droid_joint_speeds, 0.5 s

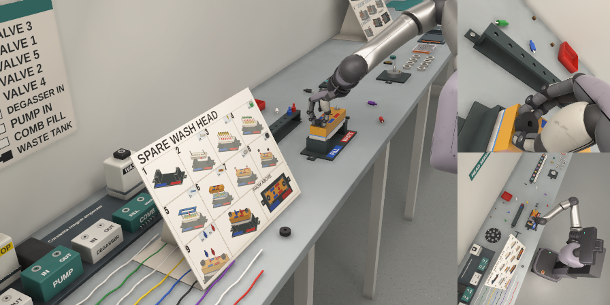R joints 135 54 35 127 59 60 -83, 474 -188 99, 1 1 -100, 95 -32 0, 17, tips 10 25 104, 21 52 105, 5 57 105, -9 36 47. Torso joints 770. Base. Camera -52 1092 711, 49 -75 -45, -85 -53 -5

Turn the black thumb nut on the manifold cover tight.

[0.01, 0.00, 0.00, 0.00, 0.01, 0.01, 0.00, 0.57, -0.008, -0.038, 0.003, 0.003, 0.029, 0.001, 0.000, 0.026, 0.002, 0.000, 0.000, 0.005, 0.000, 0.000, 0.000, 0.000]
